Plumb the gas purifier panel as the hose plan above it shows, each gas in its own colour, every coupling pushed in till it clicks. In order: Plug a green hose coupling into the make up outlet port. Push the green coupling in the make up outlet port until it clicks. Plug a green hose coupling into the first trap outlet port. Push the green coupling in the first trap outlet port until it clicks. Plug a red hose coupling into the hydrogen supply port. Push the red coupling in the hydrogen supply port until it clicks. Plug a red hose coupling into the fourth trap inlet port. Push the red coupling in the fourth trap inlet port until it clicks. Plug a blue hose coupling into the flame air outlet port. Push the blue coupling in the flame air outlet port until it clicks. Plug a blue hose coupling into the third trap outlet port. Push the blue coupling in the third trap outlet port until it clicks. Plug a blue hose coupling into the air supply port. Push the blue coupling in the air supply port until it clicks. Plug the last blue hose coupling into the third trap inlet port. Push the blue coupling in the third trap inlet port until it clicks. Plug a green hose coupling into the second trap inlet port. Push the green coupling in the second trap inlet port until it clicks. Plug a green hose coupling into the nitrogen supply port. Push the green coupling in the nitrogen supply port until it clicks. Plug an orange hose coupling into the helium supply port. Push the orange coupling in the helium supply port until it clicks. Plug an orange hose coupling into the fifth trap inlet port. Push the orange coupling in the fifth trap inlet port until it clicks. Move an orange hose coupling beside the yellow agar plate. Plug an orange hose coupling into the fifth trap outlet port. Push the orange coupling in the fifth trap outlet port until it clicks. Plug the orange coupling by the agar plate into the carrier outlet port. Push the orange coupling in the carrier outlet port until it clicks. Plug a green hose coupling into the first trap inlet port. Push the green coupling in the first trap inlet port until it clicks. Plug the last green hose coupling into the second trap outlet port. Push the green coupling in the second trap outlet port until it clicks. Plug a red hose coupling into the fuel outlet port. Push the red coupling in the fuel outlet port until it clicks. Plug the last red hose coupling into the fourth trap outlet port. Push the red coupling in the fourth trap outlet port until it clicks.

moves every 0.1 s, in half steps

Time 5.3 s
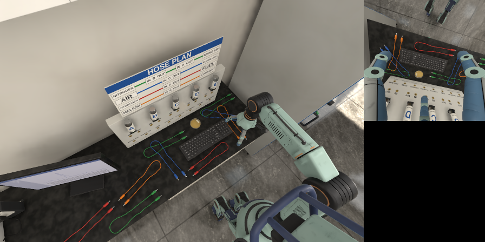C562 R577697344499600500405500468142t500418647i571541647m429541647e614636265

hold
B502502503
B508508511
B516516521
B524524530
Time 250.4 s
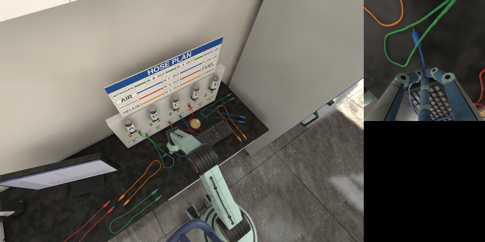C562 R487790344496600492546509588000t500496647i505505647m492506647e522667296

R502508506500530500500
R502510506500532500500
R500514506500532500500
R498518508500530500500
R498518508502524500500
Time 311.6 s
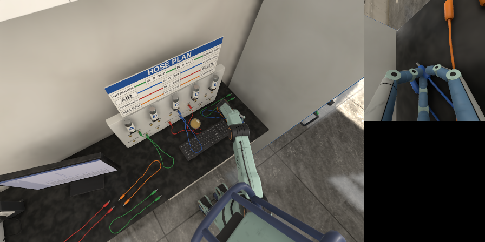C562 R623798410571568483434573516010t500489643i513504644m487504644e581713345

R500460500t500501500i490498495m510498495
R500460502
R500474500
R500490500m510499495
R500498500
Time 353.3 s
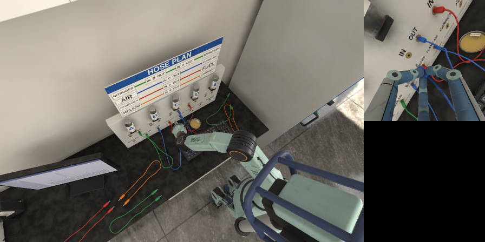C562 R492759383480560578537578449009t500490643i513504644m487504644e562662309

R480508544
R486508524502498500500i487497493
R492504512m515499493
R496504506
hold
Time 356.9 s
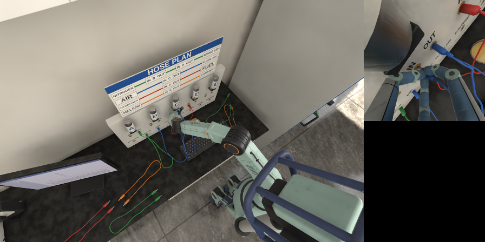C562 R485760397481574564551563442003t500494640i512500642m490506643e560669317

R500500500500500500500
hold
hold
hold
hold
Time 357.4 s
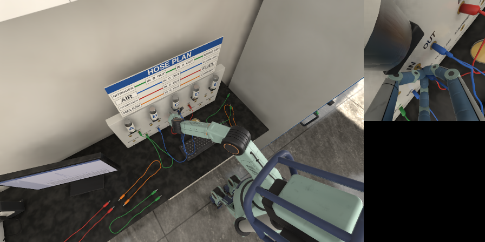C562 R485760397481574564551563442003t500494640i511499642m490506643e560669317

Rt500500501i488501495m511494493
Rt500494503i496505499m503498498
Rt500489505i502509503m497502502
hold
R498500502t500500501i495501499m505498498
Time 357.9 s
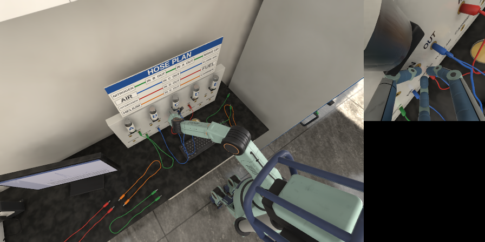C562 R485760397481574564551563442013t500484645i512507644m488507645e560669317

Rt500510496i487493494m513493493
R498500502t500499501i502501502m498501502
Rt500499503i502502504m497502504
Rt500498503i502502504m497502504
Rt500502502m501500502
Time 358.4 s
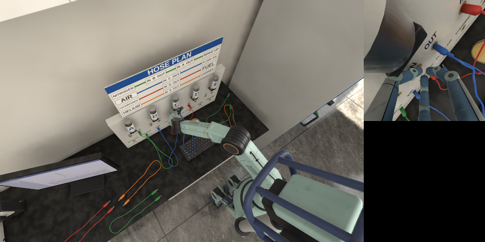C562 R485760398481574564551563442009t500487646i510506646m489506646e560670317

Rt500504500i496498500m503498500
Rt500505500i496497500m504498500
Rt500505500i496497500m504498500
Rt500505500i496497500m504498500
Rt500497500i504502500m496502500
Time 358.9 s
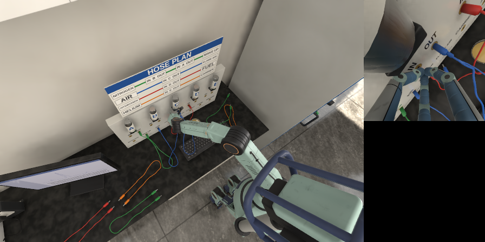C562 R485760398481574564551563442000t500492648i507504648m493504647e560670317

R504500490t500486499i512507499m488507499
R508500478
R510502464m491505500
R512506456
R512508452500504500500
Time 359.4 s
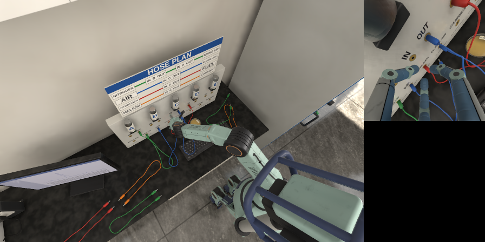C562 R487761390481574564551564442027t500478646i518511646m481511646e561666314

R512510454496512502500
R508514456494522504500
R506516460492530506500
R504520462490534506500
R502520464488536506500
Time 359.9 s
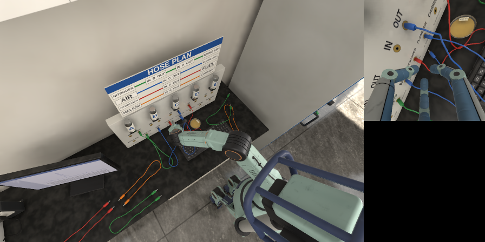C562 R489764379491577563534562429028t500478646i519511647m481511646e559665310

R500524468488536506500
R500524472490536508500
R500526474490536508500
R498526476488536508500
R496528480488538506500
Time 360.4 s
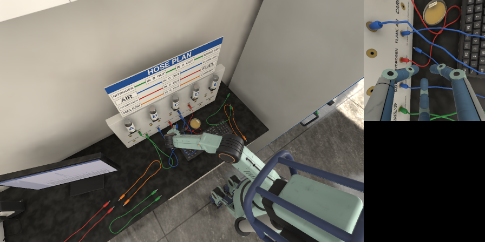C562 R490772370506583555502555416028t500478646i519511647m481511646e553671309

R496528484488538506500
R496530488490536508500
R498532492490536508500
R498532496488536508500
R496530498488536508500
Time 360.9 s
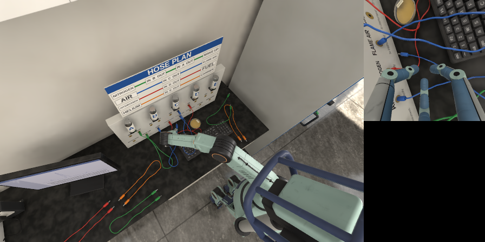C562 R489781367518590540465543417028t500478646i519511647m481511646e548681311

R496530502490532506500
R498530506492528506500
R498526506494520504500
R498518506498508502500
R500510504500504502500
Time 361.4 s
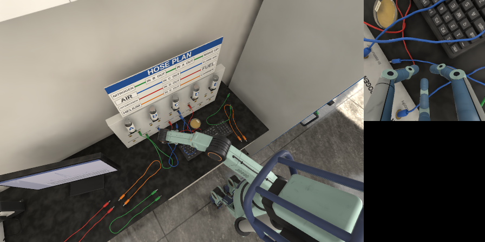C562 R488788368521593531449538423028t500478646i519511647m481511646e545690315

R500502502
hold
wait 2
R506508510498490500500
R512516518496482500500
R516518522494478502500
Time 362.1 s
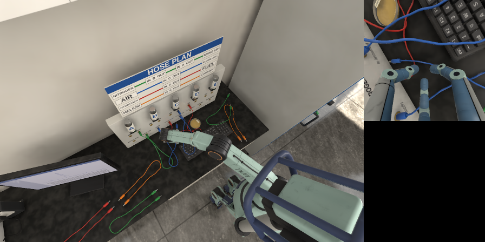C562 R489789370519593531453536419028t500478646i519511647m481511646e546689316

R516518524496478502500
R514518524496478502500
R514520520496480502500
R510522512498488502500
R504522504
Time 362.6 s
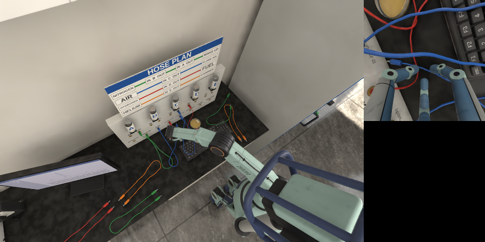C562 R493795375511595531468533411028t500478646i519511647m481511646e549688320

R500514500
hold
hold
hold
R500504502
R500508502
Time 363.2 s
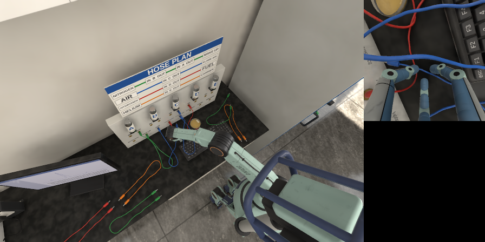C562 R493797375511594531468533411028t500478646i519511647m481511646e548689321

R500508500
R500506500
R500506500
R500508500
R500508500
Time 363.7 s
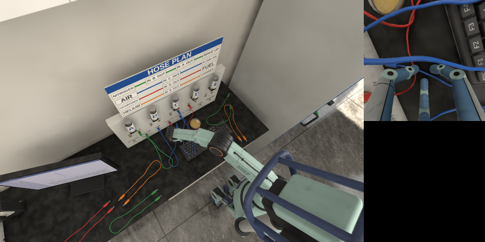C562 R493799376511594531468533411027t500478646i519511646m481511646e548690321

R500500500
hold
hold
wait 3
R500502500t500504500i496498500m504498500
R500504500t500505500
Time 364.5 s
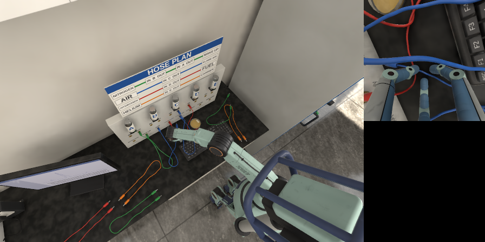C562 R493799376511594531468533411026t500479646i518510646m481510646e548690321

Ri496498500m504498500
R500504500t500505500i496498500m504498500
Rt500505500i496498500m504498500
R500504500
Rt500505500i496498500m504499500
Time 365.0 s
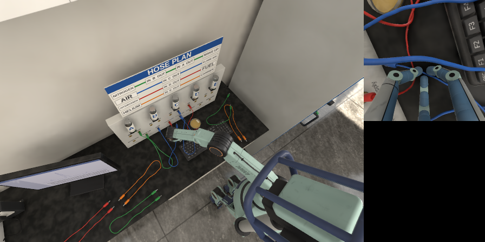C562 R493799375511594531468533411010t500487646i512506646m488506646e548691321

Rt500505500m504499500
Rt500505500i497498501m503499501
R500504500t500505500i497498501m503499501
Rt500505500i496498500m503498500
Rt500505500i495498500m504498500
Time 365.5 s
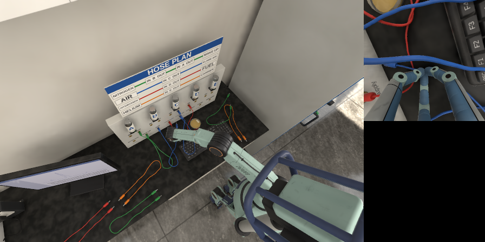C562 R493799375511594531468533411001t500493647i508504647m492504647e548691321

Rt500506499i495498500m505498500
Rt500507499i495498500m505498500
Ri494497499m506497499
Ri493497499m507496499
Rt500510495i490495495m510495495
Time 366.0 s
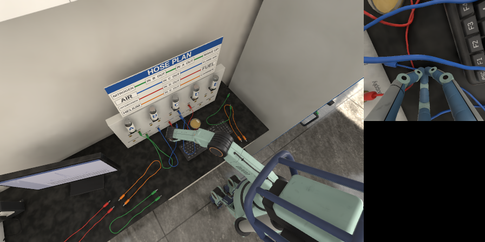C562 R493799375511594531468533411000t500493650i507503649m494503649e548690321

Rt500516491i483491489m516491489
Rt500521488i478488484m521488484
Rm520488486
Ri479488486
R500506500
R500504496
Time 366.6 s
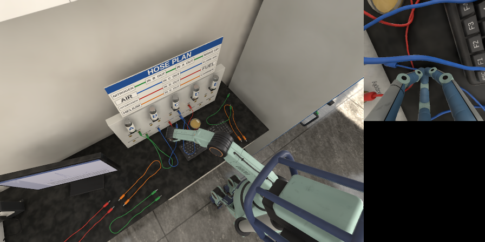C562 R493799375511594531468533411000t500494649i506503648m495503648e548691321

R500500488
R498496476498500500500
R496488470
R496480466t500519489
R496476468
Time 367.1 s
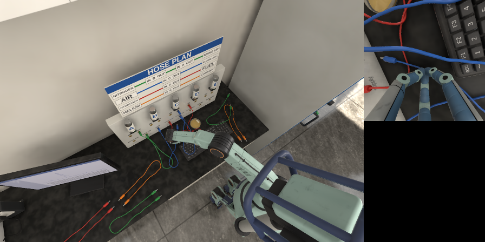C562 R492796369511595530468532411000t500495649i506503649m495504648e548687318

R498480478
R500488486
Rt500501498i498499498m502498498
R498498498
Rm502499498
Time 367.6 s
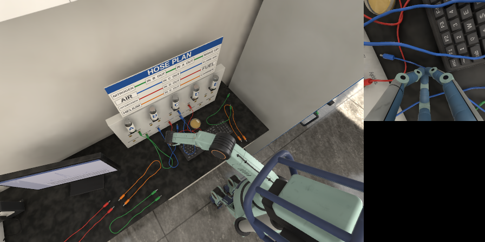C562 R492794365511595530468532411000t500493649i507504649m494504648e548684316

Rt500503498
Rt500504497i495498497m505497497
Rt500505497i494497497
Ri493497497m506496497
Rt500506497i493496496m507496496
R500496498
R500478494t500500498i499500497m501499497
R496460482t500491499i507505499m492505499
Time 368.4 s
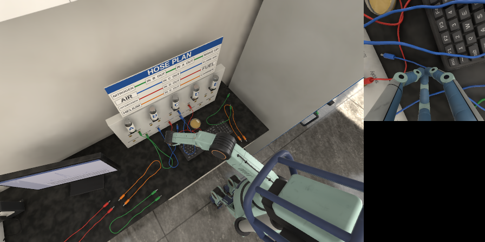C562 R492791365511595530468532411000t500492647i507504647m494504647e549682315

R490452456t500485499i512508499m487508499
R486452432i512507500
R482462414i508504500m492504500
R480474408t500498500
R480486412
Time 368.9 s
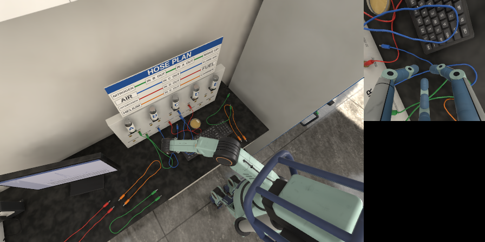C562 R488780346511595530468532411027t500478646i519511646m481511646e550673305

R484498426
R490504454
R496506478
hold
R500502498500500500500
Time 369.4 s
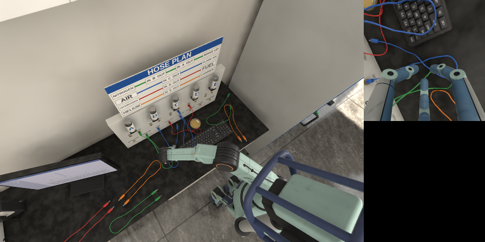C562 R485781335511595530468532411028t500478647i519511646m481511646e548672300

hold
hold
hold
R500478508506496498500
R504460520512490496500
R512458544520484494500
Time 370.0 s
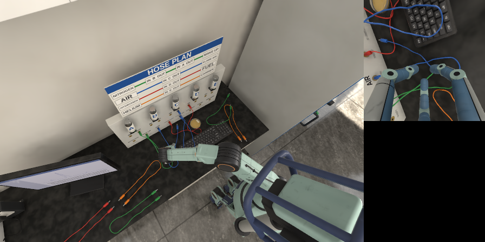C562 R486775338511592537473538412028t500478647i519511646m481511646e549670299

R520470570526480492500
R524484588528478494500
R526498598528478496500
R528512602528480496500
R526526602528480496500
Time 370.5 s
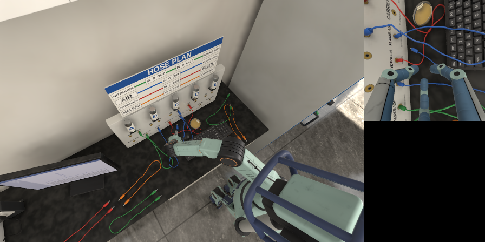C562 R493773364506579561493561421028t500478647i519511646m481511646e553669304

R524542596528480498500
R520556586526480500500
R516562568522482502500
R510562546516488502500
R504550526510494502500
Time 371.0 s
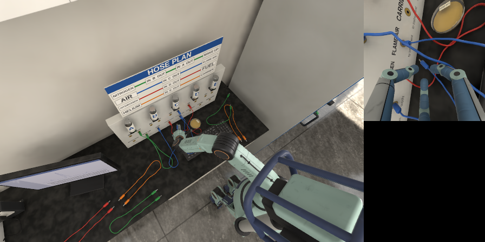C562 R497788383497566575503575434028t500478647i519511646m481511646e550679314

R502536514
R502520506502498500500
R500508502
R500504500
hold
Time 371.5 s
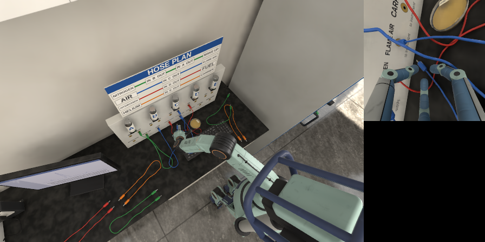C562 R497792385496565576504576435028t500478647i519511646m481511646e549683316

hold
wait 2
R492508518
R484516536500498500500
R482518542500496500500
R484518538
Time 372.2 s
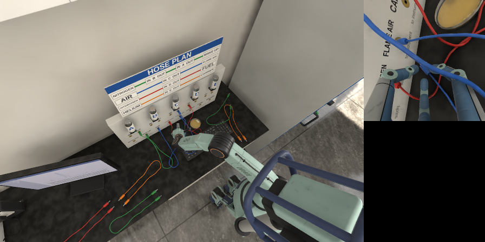C562 R494794391495565575505576435028t500478647i519511646m481511646e548687319

R490518524502498502500
R496520508
R500518500
R500516500t500503500i497499500m503499500
R500512500t500503499i496499499m503499499
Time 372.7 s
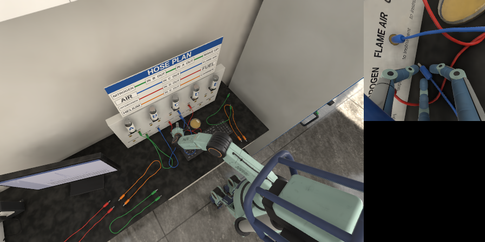C562 R493798394494565576505576435027t500478647i519509646m481509646e547692320

R500510500t500507497i492497497m508498497
R500510500t500510496i488496495m512496495
Rt500509496i489496495
R500506500t500506498i491498496m509498497
R500508502t500504499i490498497
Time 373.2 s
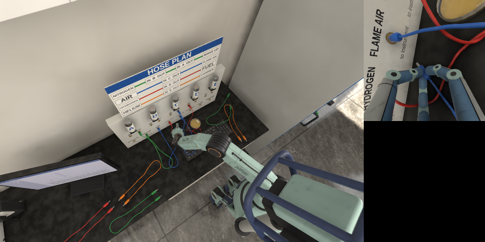C562 R493800394494565576505576436010t500488643i513504643m487504643e546693321

R502508502
R502510502m509499497
Rt500505498i490498496
Rm510499497
R500502502
R500492500
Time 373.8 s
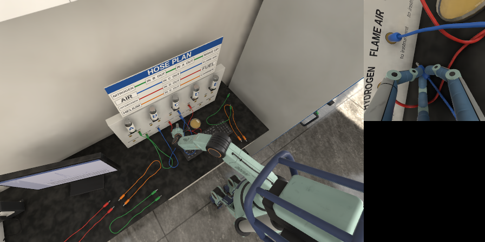C562 R493800394494565576505576436009t500488644i513503644m487503644e546693320

R498478488
R496464474t500504498i489497495m511497495
R492458458
R490460448
R490470452i488497495
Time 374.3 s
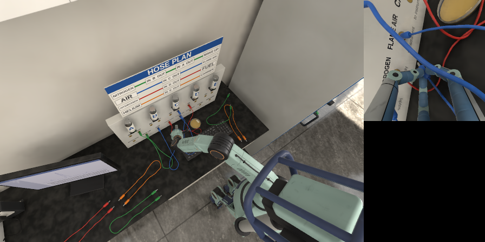C562 R492792387493565576505576436008t500491643i513503644m487504644e547685315

R492478462t500503499
R496488478
R500492492
hold
hold
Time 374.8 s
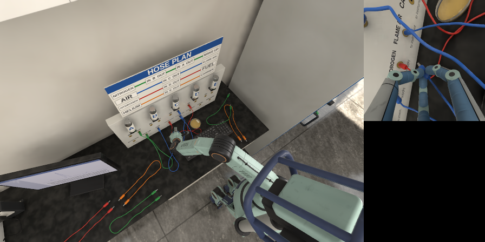C562 R490788380494565576505576435008t500491643i513504645m487504644e547682312

hold
R500478500500496498500t500505498i486496493m513496494
R502452500502490496500m514495493
R506428502504482492500i486495492
R508418504506474488500
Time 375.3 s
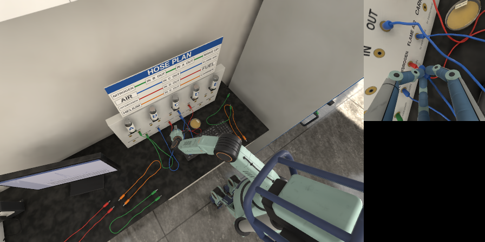C562 R491776380489563576515577438007t500492643i513504645m487504645e552675311

R510422504506470488500
R512432508506468488500
R506446516508468488500
R500460524508470490500
R490478534508474492500
